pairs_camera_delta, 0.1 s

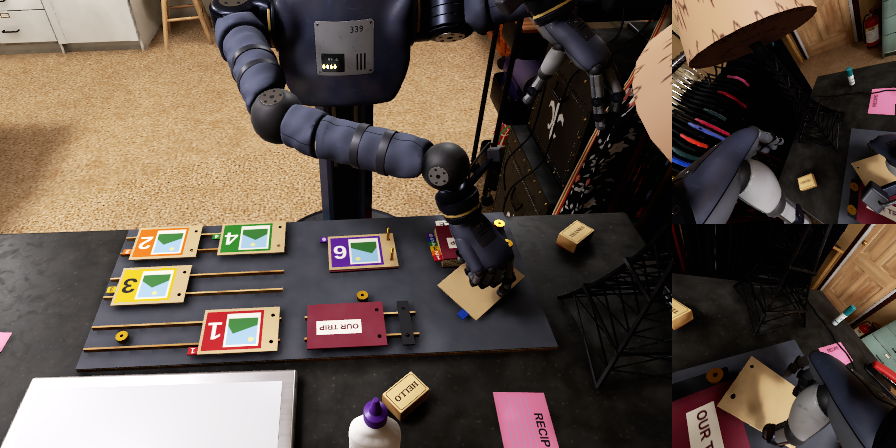R 252 86 894, 4 61 79, 63 60 -49, 49, tips 15 3 124, 15 90 125, 6 43 74, -10 40 66, -22 39 59. L 355 -178 801, 3 74 68, -76 -42 50, 96, tips 15 12 123, 21 -106 124, 4 -106 125, -13 -107 122, -28 -104 102. Base. Camera 1491, -4 -74 -68

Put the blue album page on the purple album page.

R: position x=+3 y=-2 z=+0 rotation rx=+0.6 ry=-0.6 rz=-0.8 grip=-1 thumb thumb_x=+0 thumb_y=+0 thumb_z=+0 index index_x=+0 index_y=+0 index_z=+0 middle middle_x=+0 middle_y=+0 middle_z=+0 ring ring_x=+0 ring_y=+0 ring_z=+0 little little_x=+0 little_y=+0 little_z=+0 | base forward=+0 left=+0 turn_left=+0.0
